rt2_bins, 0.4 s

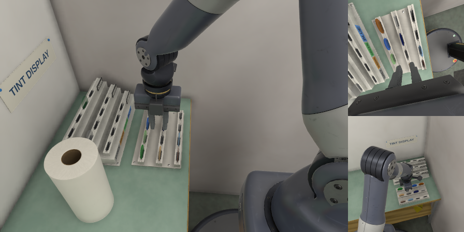R 370 -247 97, 0 1 -100, -100 1 0, 23. Base. Camera 317 182 563, 2 -71 -71, -100 -6 3

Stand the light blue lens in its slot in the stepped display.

0 87 120 96 128 128 128 202 128 128 128
